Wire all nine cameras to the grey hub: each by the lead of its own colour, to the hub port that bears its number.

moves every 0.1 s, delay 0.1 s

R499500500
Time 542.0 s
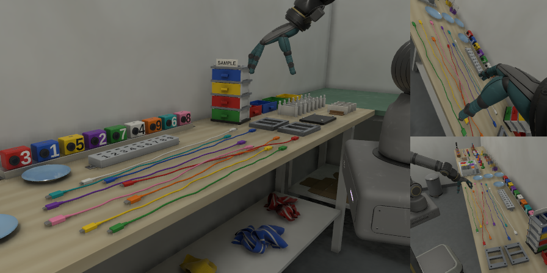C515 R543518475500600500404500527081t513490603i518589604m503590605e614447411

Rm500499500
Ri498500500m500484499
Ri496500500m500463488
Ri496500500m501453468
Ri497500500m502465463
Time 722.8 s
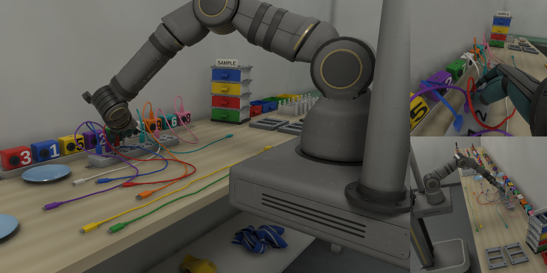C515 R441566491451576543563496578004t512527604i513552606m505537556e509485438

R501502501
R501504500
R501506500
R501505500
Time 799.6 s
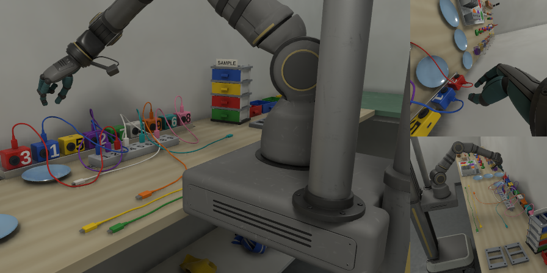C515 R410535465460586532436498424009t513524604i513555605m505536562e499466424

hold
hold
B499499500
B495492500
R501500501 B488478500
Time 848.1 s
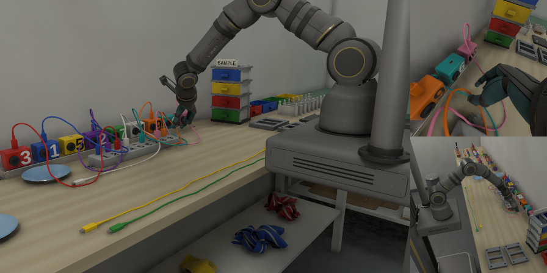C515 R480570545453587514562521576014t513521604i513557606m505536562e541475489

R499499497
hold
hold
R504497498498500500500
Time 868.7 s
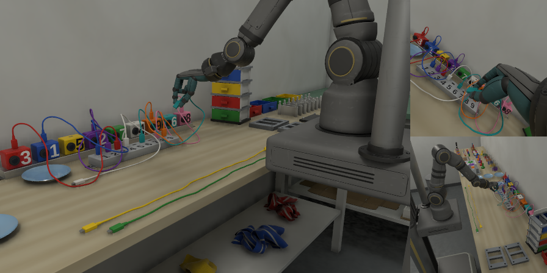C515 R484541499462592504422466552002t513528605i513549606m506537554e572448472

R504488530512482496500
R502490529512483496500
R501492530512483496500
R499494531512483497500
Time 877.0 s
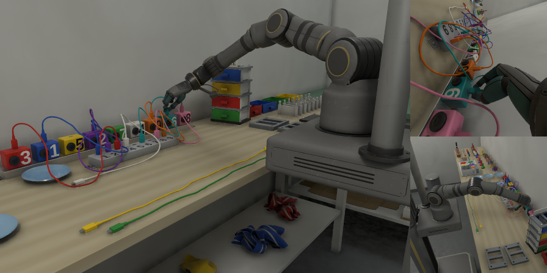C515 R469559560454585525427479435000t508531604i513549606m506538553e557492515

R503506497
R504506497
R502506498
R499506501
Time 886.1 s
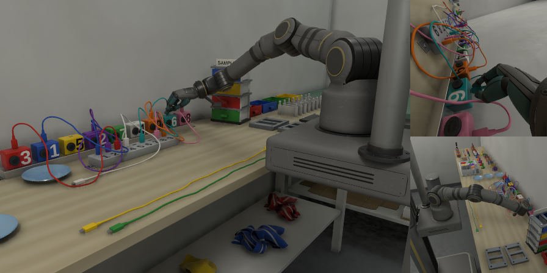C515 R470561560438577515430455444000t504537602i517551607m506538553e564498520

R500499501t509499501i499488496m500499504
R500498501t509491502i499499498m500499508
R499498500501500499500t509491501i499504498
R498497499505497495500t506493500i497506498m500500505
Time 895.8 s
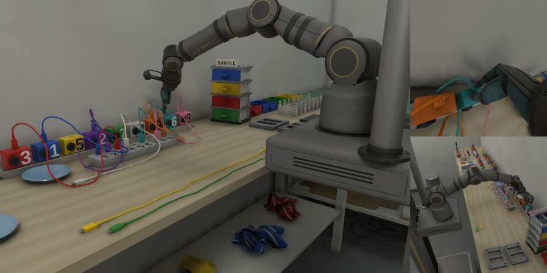C515 R466559560485599502494497600003t513528604i513549606m506538553e543485501

R505496497507515522500
R506496498507517524500
R506497497507517524500
R506497497507518525500
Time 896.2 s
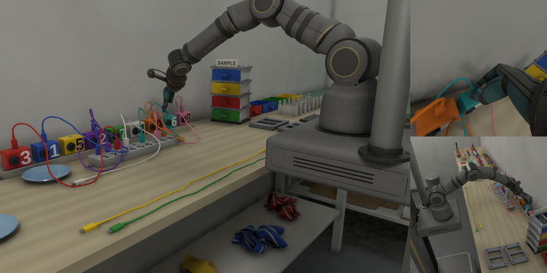C515 R467558560466593512510491599003t513528604i513549606m506538553e544479497

R505497498507518525500
R505498498507518525500
R505498498507517525500
R505498497507517525500
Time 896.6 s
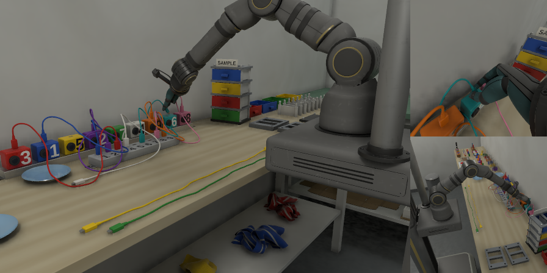C515 R468557559447580527531489594003t513528604i513549606m506538553e542476492

R505498497507517525500
R505498498507518525500
R505499498507517524500
R504501498507515522500
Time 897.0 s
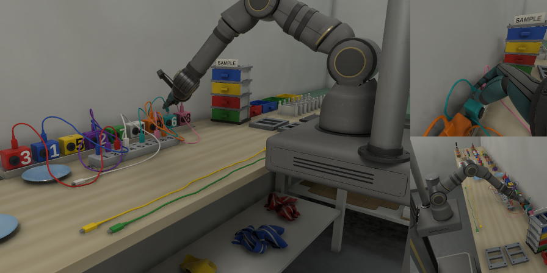C515 R469555559435562543550493586003t513528604i513549606m506538553e539477490

R504501498506512518500
R503501499504509513500
R502500499502506508500
R501500500
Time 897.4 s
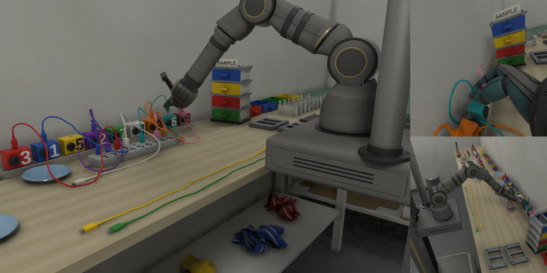C515 R470555559431545556563499578003t513528604i513549606m506538553e536481489

hold
hold
hold
R500501501500503502500t501512496i502488495
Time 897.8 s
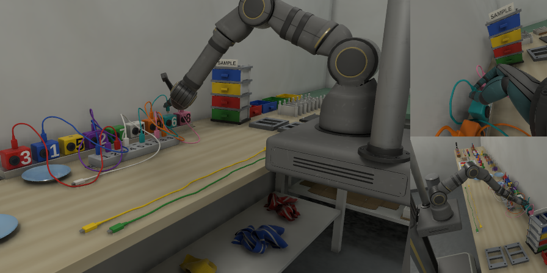C515 R470555559431542559565501576003t513528604i513549606m506538553e536481488

R499502502500506504500
R499503502500508505500
R499504502500508504500
hold
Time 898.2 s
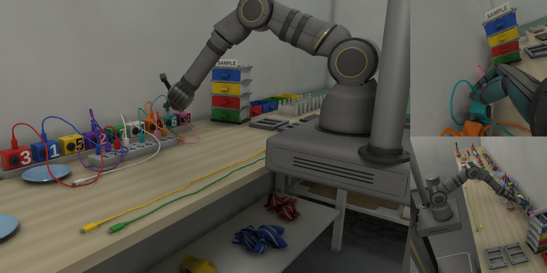C515 R470556559433540563569503572003t513528604i513548605m506538553e535483489

R500503502
R500503501500501501500
R500503501
R500504501
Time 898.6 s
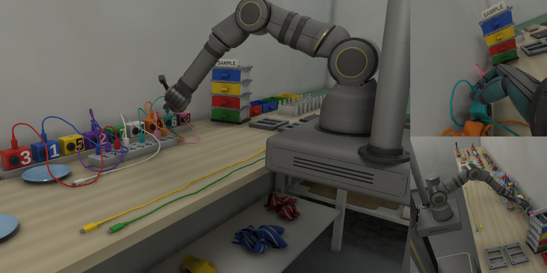C515 R469557560434538565572504570003t513528604i513548605m506538553e534485489

R500504500
R500504500
R499503500
R499503500500500499500
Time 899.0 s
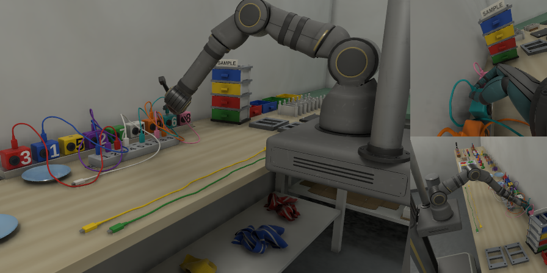C515 R469558560434538565572504570003t513528604i513548605m506538553e533486489

hold
R501503500
R503502501501499499500
R504503501
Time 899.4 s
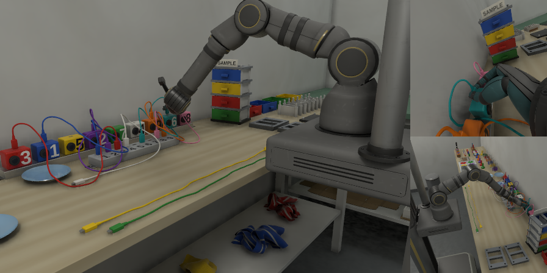C515 R469558560435538565572504570003t514528604i513548605m506538553e533487489

hold
R499503500
R497502500
R496503500
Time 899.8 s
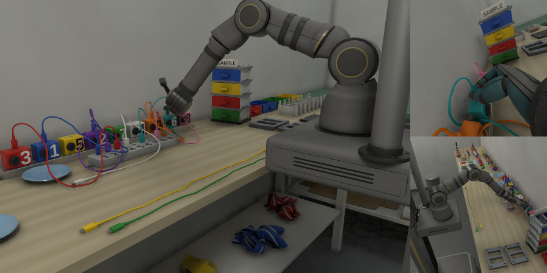C515 R470558560434538565571503570003t515528604i513548605m506538553e533487489

R498503500
hold
hold
R501502500
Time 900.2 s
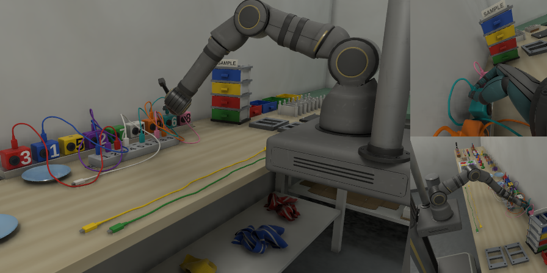C515 R469558560434538565571502570003t515528604i513548605m506538553e533487489

hold
hold
hold
R499502499t498512496
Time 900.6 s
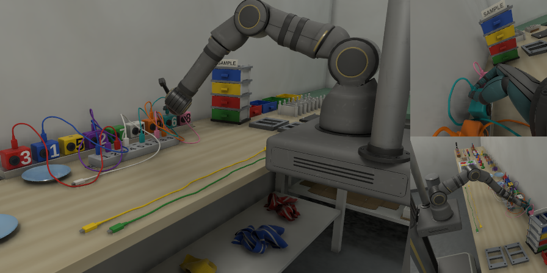C515 R469558560434538565571502570003t515528604i513548605m506538553e533487489

R499501498499500499500
R498499498496498494500t498511496i502489496
R498498499492496489500
R498498500489495485500
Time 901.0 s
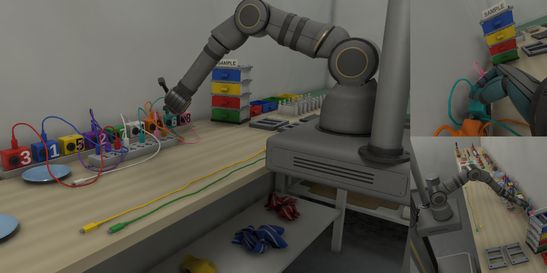C515 R469558559435541564571502571003t514528604i514548605m506538553e533487489

R499498501487494483500t499510497i502490496
R499498502486494482500
R499498502486493481500
R499497502486493481500
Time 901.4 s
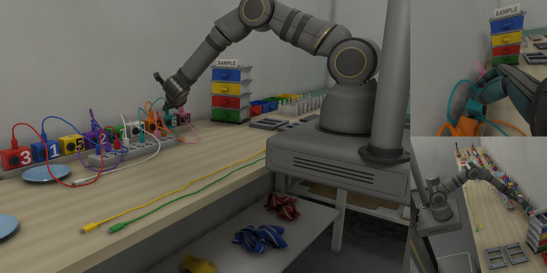C515 R469558559440559554567499574003t513528604i515548605m506538553e536483490

R499498502486494482500
R499499502490495487500
R500501501
R500502500497499497500
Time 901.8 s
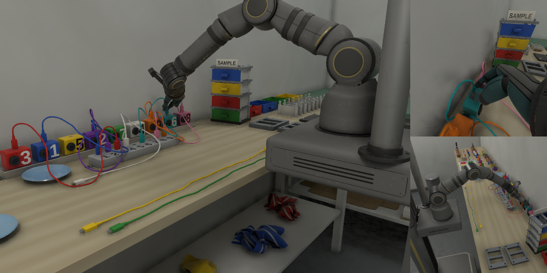C515 R469558560449575542562497579003t513527604i515548605m506538553e538482493

R500503500t500511497i500491497
hold
hold
hold
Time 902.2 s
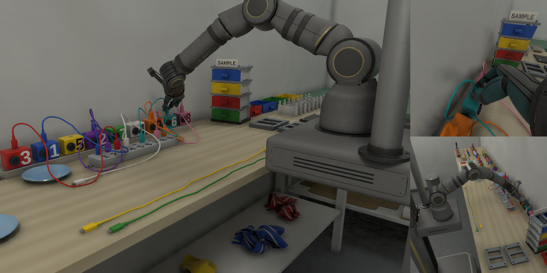C515 R469558559450576541561498579003t513528604i513548605m506538553e538482494

hold
R501503501499501501500t502517493i503483493m500499501
R501503501498503501500t503526488i505475487
R501503502t503527487i505474486
R501504502
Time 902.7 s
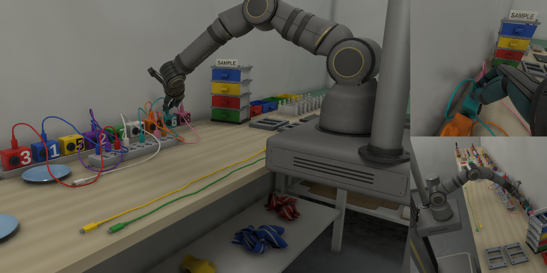C515 R469558560450576541562498578001t513529604i513548605m506537553e539482494

Rm500501499
R500504502i505473486
R499505502
R499505502
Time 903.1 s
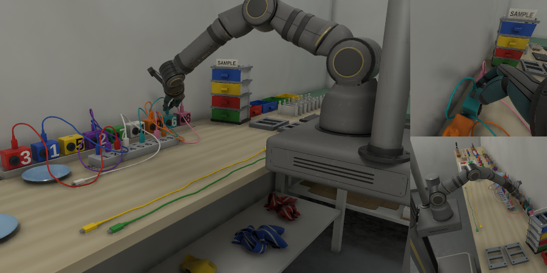C515 R469558560450576541563499577001t514529604i514548605m506538553e538483494

hold
R500505500
R502505498
R504505497
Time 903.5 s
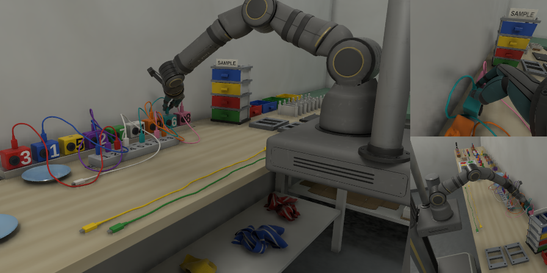C515 R469558561450576541564499577001t515530603i513549605m506538552e538483494

R504505496
R502505498
R499506500
R496506503t500524489i506472485
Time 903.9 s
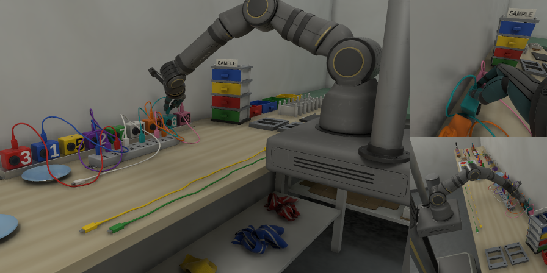C515 R470558560450576542564499577001t515530603i513549605m506538552e539482494

hold
hold
R500506499
R502506496
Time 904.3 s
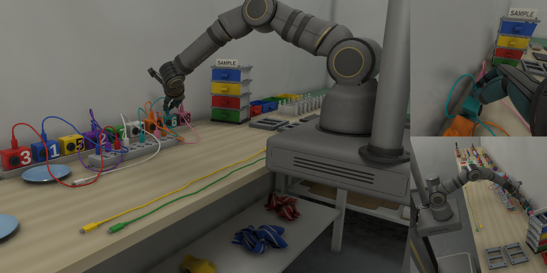C515 R469559561450576542564499577001t516530603i513549605m506538552e538483494

R503506496
Rt498524489i506471484
R499506499
R497506501
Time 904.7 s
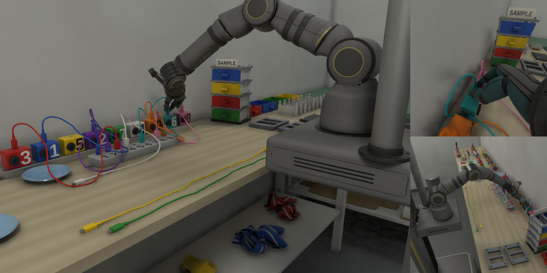C515 R470559560450576542564499577000t516531603i513549605m506538552e538483494

hold
R498506500
R499506499
hold
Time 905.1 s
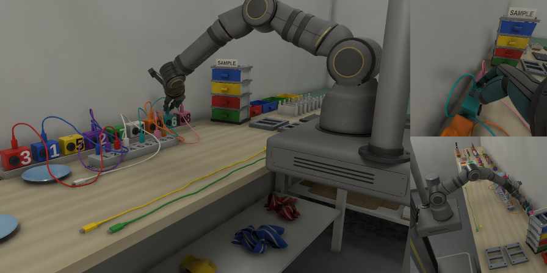C515 R469559560450576542564499577001t516531603i513549605m506538552e538483494

Rt497523489
hold
hold
R500506498
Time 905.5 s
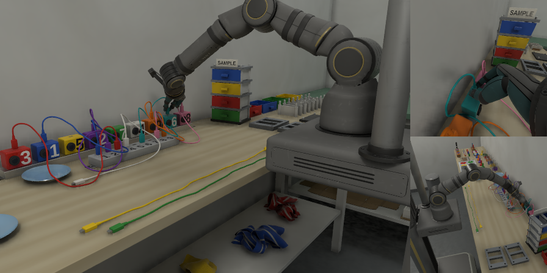C515 R469559560450576542564499577001t516531603i513549605m506538552e538483494

R501506497
R501507496
R500507497
R497507500t496523489
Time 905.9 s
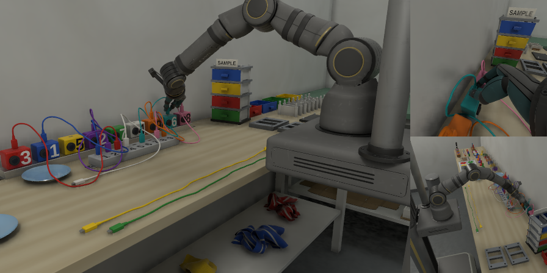C515 R470559560450576542564499577001t515531603i513549605m506538552e538483494

R495507502
R495507502
hold
R500507498
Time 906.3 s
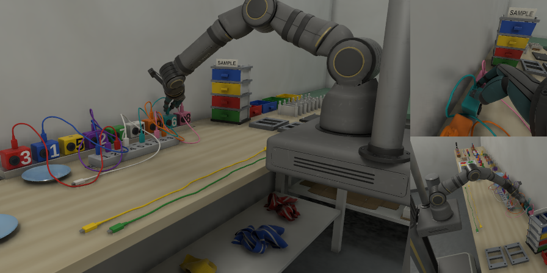C515 R469559560450576542564499577001t514531603i513549606m506538552e538483494

R503507496
hold
hold
R498507500
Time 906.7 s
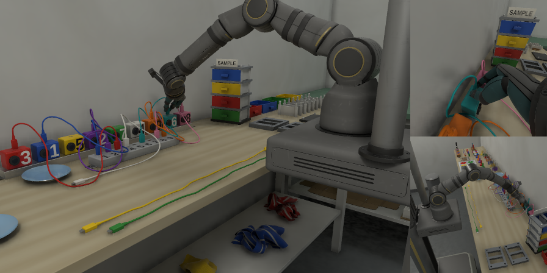C515 R470559560450576542564499577001t513531603i514549606m506538552e538483494

R496507502
R495507502
hold
R499507500
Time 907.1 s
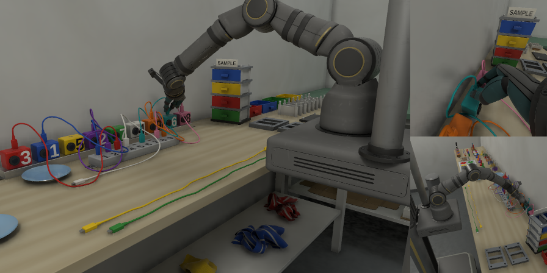C515 R469559560450576542564499577001t513531603i514549605m506538552e538483494

R501507498
hold
R500507499
hold
